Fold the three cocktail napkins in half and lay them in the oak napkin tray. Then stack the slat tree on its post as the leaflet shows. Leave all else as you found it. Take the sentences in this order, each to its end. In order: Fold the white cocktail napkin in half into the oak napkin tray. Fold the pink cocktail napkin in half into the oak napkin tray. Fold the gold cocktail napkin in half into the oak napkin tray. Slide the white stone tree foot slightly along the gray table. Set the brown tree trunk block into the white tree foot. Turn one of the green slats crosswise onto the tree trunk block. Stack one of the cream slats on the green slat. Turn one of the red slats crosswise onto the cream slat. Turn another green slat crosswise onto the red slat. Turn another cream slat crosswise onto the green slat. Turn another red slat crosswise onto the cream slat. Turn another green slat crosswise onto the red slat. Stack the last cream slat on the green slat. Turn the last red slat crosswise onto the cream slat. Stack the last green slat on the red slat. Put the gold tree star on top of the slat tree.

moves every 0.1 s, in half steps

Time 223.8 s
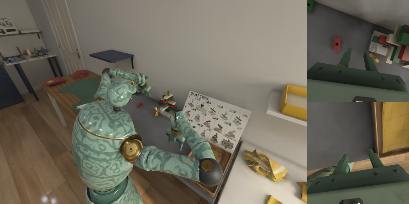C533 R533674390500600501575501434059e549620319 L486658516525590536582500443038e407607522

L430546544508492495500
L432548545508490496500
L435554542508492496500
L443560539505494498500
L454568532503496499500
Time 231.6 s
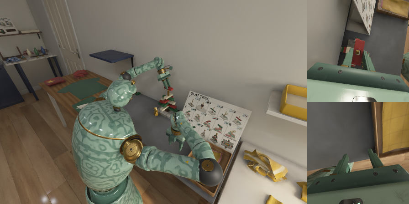C533 R533674390500600500575501434059e549620320 L531632504538587468435500424028e443612515

L498510499
L498510499
L498510499
L498508499
L498508499
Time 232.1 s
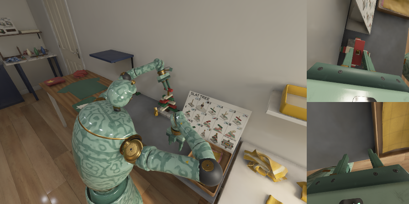C533 R533674390500600500575501434059e549620320 L531635504538587468435500424028e443614516

L498510499
L498512499
L500510500
L498506499
L498502499
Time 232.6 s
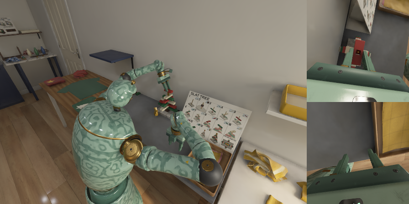C533 R533674390500600500575501434059e549620320 L531638504538587468435500424028e442615517

L498500499
hold
hold
L498504499
L498510499
L498516499
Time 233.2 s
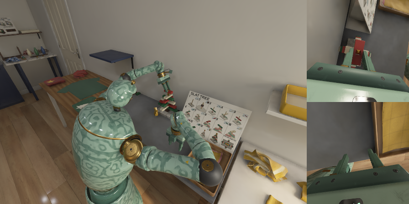C533 R533674390500600500575501434059e549620320 L531640504538587467435500424028e442616517

L498520499
L500522500
L500522500
L498518499
L498514499
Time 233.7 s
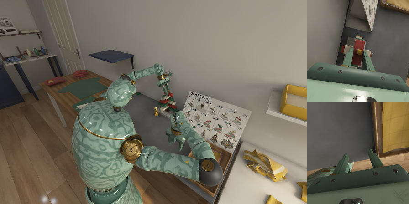C533 R533674390500600500575501434059e549620320 L531645504538587468435500424028e441619519

L498508499
L498506499
hold
hold
hold
L498498499500500500513
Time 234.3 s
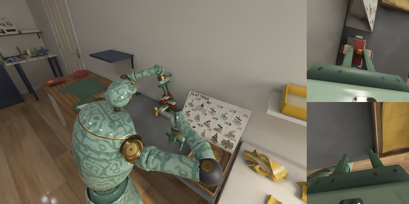C533 R533674390500600500575501434059e549620320 L531647504538587468435500424028e441620519

hold
hold
hold
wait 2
L488484508
L475472521
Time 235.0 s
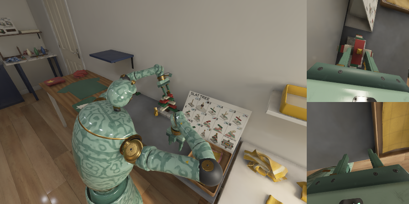C533 R533674390500600500575501434059e549620320 L530646505538587468435500424041e440620519

L456472539500496500500
L440484552500492500500
L439498556500482500500
L444510554500472500500e428502520
L451516546499466502500
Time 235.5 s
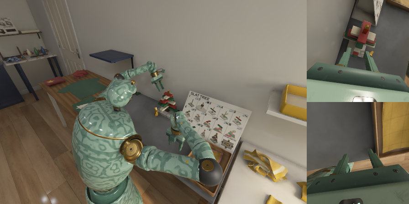C533 R533674390500600500575501434059e549620320 L517643518542587473445501416041e426620524

L457518542499466502500
L462520539500466500500
L465520538500466500500
L463518537500464500500
L462520539500464500500
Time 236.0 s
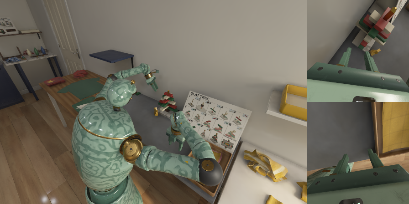C533 R533674390500600500575501434059e549620320 L507649528549586487474500403041e411622527

L459522542500466500500
L455522545499466502500
L452522548499466502500
L452524548500466500500
L454526549500466500500
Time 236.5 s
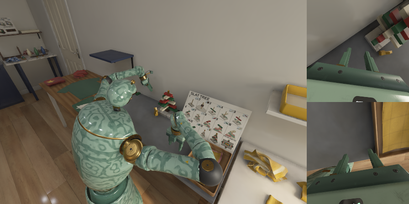C533 R533674390500600500575501434059e549620320 L495655541550586503506500400041e398626527

L454526549500464500500
L454526549502464501500
L454528549502466501497
L453528551499466502497
L451530552499464502500
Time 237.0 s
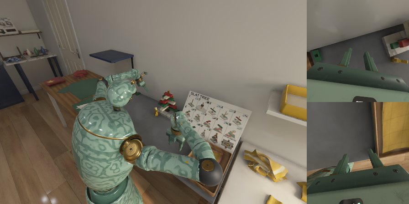C533 R533674390500600500575501434059e549620320 L483662554547587518537500407038e389630525

L447534555500464500500
L444536560500466500500
L442538564500468500500e473510492
L441540566502470501500e477504494
L441540568502472501500
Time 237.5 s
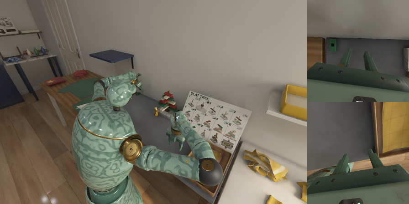C533 R533674390500600500575501434059e549620320 L469672570539587531564500423038e382633523

L443540568500478500500
L448540566500482500500
L454536562502486501500
L465528547502490501500
L476518531
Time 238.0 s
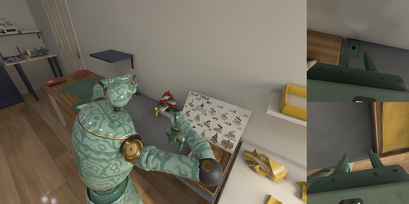C533 R533674390500600500575501434059e549620320 L456682587533587537575500434038e380635523

L488508515500498500500
hold
hold
hold
hold
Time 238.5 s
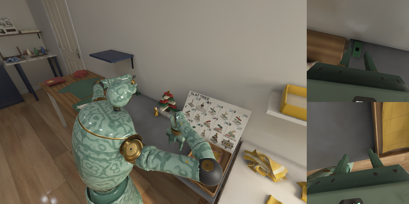C533 R533674390500600500575501434059e549620320 L455684589533587537575500434038e380636523

L501504503
L504512506
L507522509500498500500
L507526509
L504526506503498499500
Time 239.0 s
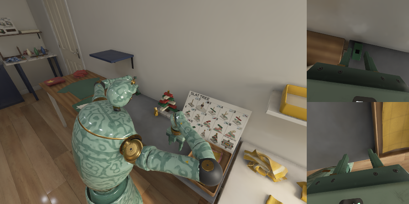C533 R533674390500600500575501434059e549620320 L456689591532587537576500435038e382636524

L501524503
L500520500
L500516500
L500510500
L500506500
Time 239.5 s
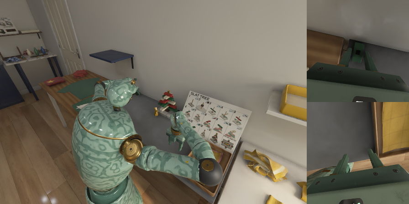C533 R533674390500600500575501434059e549620320 L456693591533586538576500435038e383637524

hold
hold
hold
L499500497500500500495
hold
L498498499500500500495
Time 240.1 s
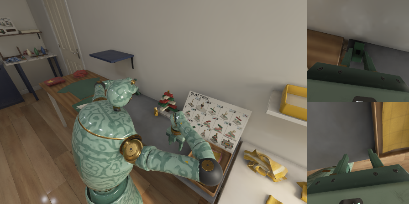C533 R533674390500600500575501434059e549620320 L456694591533586538576500435033e383638524

hold
L500498500500500500495
hold
hold
hold
L500480496
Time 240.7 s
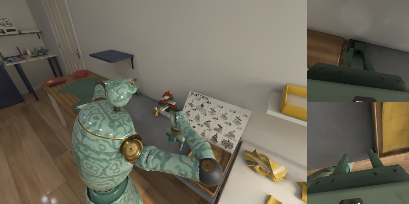C533 R533674390500600500575500434059e549620320 L456694591532586538576500435028e383638524

L500458489
L506436477
L517426466
L530428454
L541438443
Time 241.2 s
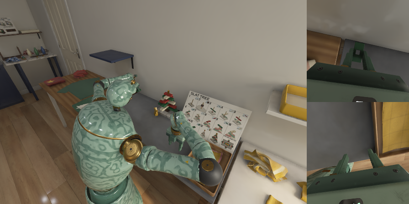C533 R533674390500600500575500434059e549620320 L460678584533586539576500435028e381635523

L549446437e517480506
L554452435e521478506
L555458433e530478507
L555460433
L555462433500502500500
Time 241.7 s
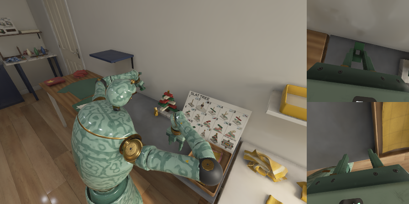C533 R533674390500600500575500434059e549619320 L473666567532586539576500435028e387630525

L559462434
L558458436
L553454437e545464504
L551450438
L550446440
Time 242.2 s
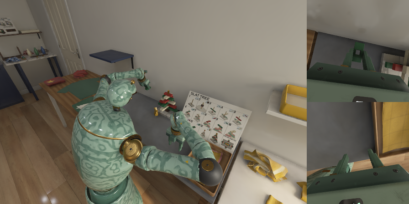C533 R533674390500600500575500434059e549620320 L488655550533586539576500435028e399622526

L549444442
L549442442
L551444442
L551446442500502500500
L552450440
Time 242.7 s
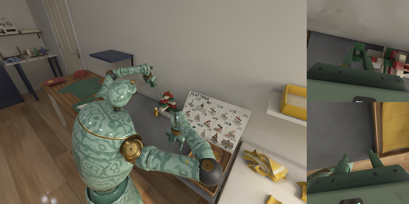C533 R533674390500600500575500434059e549620320 L502641535533586538576500434028e414611523

L555454437
L558462436
L560470435
L561482433
L562492431499502497500
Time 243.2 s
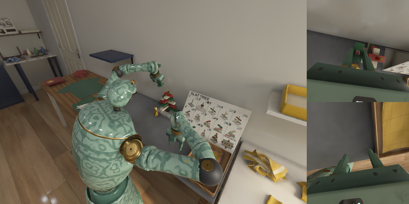C533 R533674390500600500575500434059e549620320 L517632518533586538575501434028e431601515

L561498433
L556498440
L543498454
L528498470
L514500486
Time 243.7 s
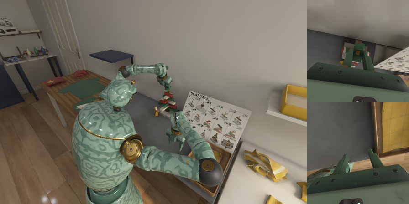C533 R533674390500600500575500434059e549620320 L530632504533586538575500434028e445598507

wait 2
L498498499
hold
L498502499
L498506499
L498508499502500501500
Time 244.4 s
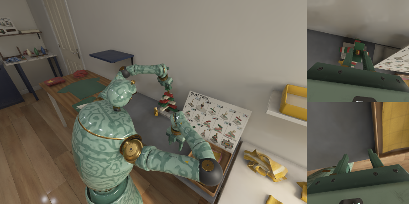C533 R533674390500600500575501434059e549620320 L531633504534586538575500434028e445598507

L498508499
L498510499
L498510499
L498510499
L498510499
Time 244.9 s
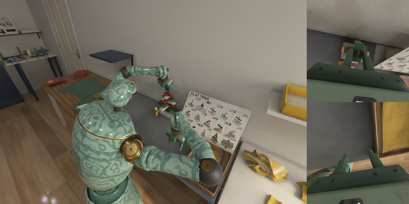C533 R533674390500600500575501434059e549620320 L531635504534586538575500434028e445599507

L500510500
L498510499
L499508497
L498508499
hold
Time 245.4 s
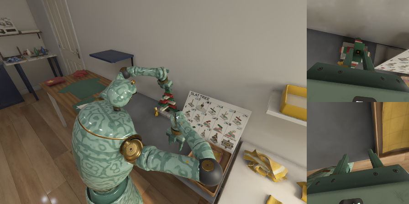C533 R533674390500600500575501434059e549620320 L531638504534586538575500434028e445600508

hold
hold
L499504497
L499510497
L499516497
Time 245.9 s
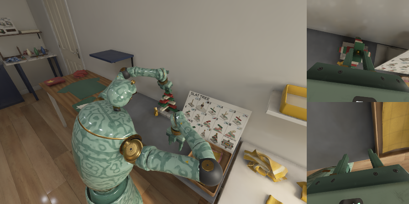C533 R533674390500600500575501434059e549620320 L531640504534586538575500434028e445601508

L498516499
L498512499
L498508499
hold
hold
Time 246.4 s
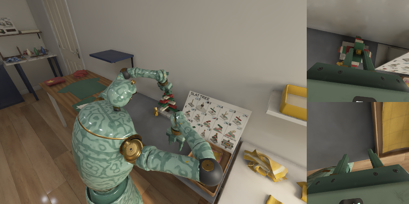C533 R533674390500600500575501434059e549620320 L531643504534586538575500434028e446602509

hold
L499498497500502500514
hold
hold
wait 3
L489486489
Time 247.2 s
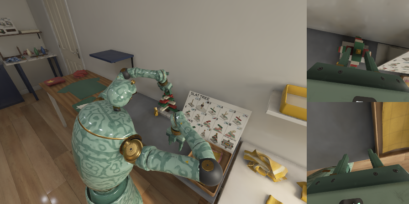C533 R533674390500600500575501434059e549620320 L531643504534586538574500433042e446603509

L479476477500502500500
L465474468500510500500
L457484467500518500500
L462494477497526501500
L470498489497532501500
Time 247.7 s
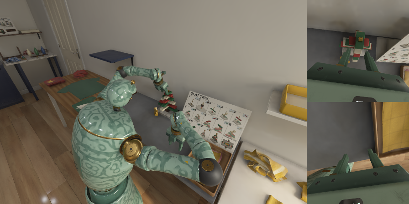C533 R533674390500600500575501434059e549620320 L523638497538586533566500425042e438600512

L475502497497536503500
L479502499499536504500
L481502499499534502500
L481502499499534502497
L481504499497534501497
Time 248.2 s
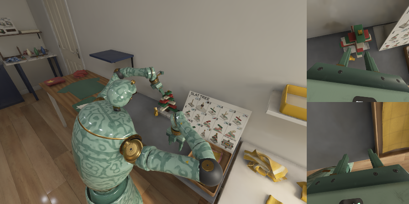C533 R533674390500600500575501434059e549620320 L518639496545587519538500408039e430607519

L481506499499534502500
L481508499499534502500
L481508499499534502500
L481510499499534502500
L480512501500534500500
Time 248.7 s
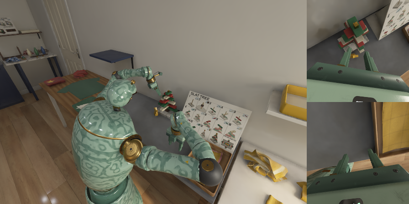C533 R533674390500600500575501434059e549620320 L513641496547588504508500400039e424615523

L482514502499534502500
L482516502499534502500
L483518500499534502500
L483520500500534500500
L485522501500534500500
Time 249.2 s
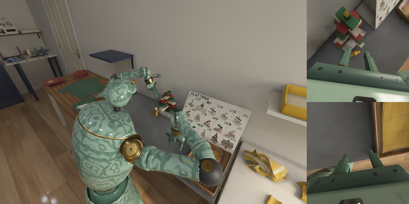C533 R533674390500600500575501434059e549620320 L508646497545588489476500403039e419622526

L485522499500534500500
L485524499499534502500
L487526500501534503500
L490528498502534501500
L493528497500534500500
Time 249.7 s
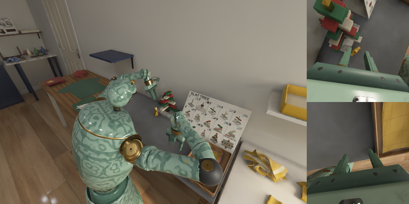C533 R533674390500600500575501434059e549620320 L505653497539589476447500415039e418629527

L494532498500534500500
L496538499500534500500
L499548497500534500500
L501556498500534500497
L502564501500532500500
